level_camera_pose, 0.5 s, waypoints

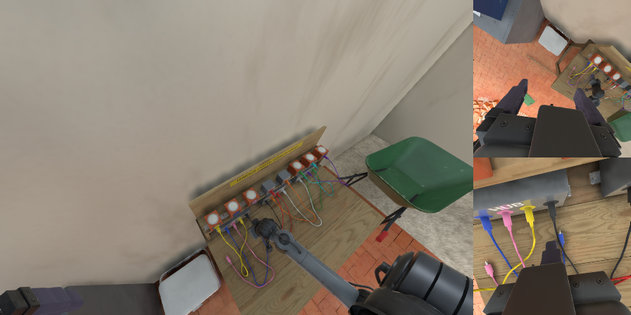R 92 896 219, -16 96 25, 84 0 55, 0. L -265 303 -67, 0 100 1, 53 0 85, 94. Base. Camera 955, 0 79 62, 100 0 0
R523724305484596525584500555000 L434576233500600501553500585094 B500500500

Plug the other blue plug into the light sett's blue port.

R527731307484596524584500555000
